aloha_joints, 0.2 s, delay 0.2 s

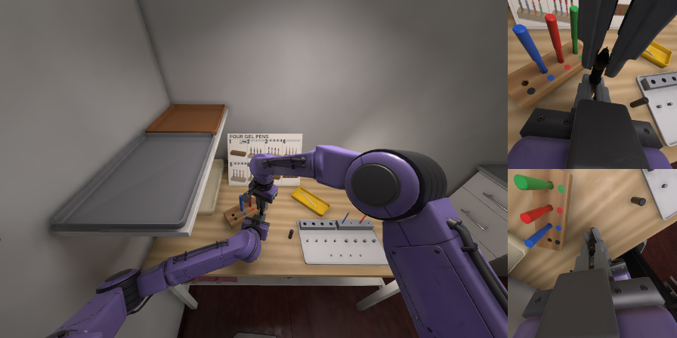R joints 125 -12 29 73 -4 -64 83, 545 3 944, 0 1 -100, -45 -89 0, 12. L joints 35 27 111 108 -31 75 -136, 546 3 871, 84 -21 -50, -25 -97 0, 11. Torso joints 767. Base. Camera 134 6 1492, 76 5 -65, 7 -100 0
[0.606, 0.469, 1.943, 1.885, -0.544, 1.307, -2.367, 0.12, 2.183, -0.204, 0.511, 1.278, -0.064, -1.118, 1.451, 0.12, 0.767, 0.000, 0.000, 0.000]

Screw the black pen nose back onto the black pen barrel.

[0.606, 0.470, 1.945, 1.887, -0.542, 1.306, -2.365, 0.00, 2.197, -0.240, 0.470, 1.275, -0.003, -1.107, 1.617, 0.27, 0.767, 0.000, 0.000, 0.000]
